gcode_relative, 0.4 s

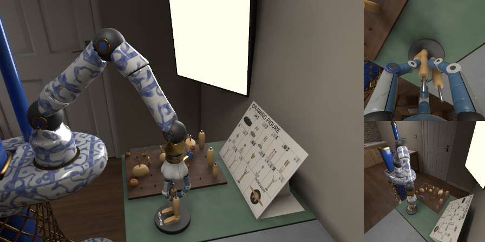R 456 -178 104, -4 -3 -100, 21 -98 2, 19, tips 0 -17 146, 14 8 146, -18 10 146. Base. Camera 332 -933 828, 18 85 -49, 98 -21 -2

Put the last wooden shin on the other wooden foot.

G91 G1 X0.4 Y0.3 Z0.2 A0.0 B0.0 C0.0 S24.4
M100 (thumb) 0.0 -12.1 3.3
M100 (index) 14.9 7.4 5.6
M100 (middle) -15.6 8.9 6.4
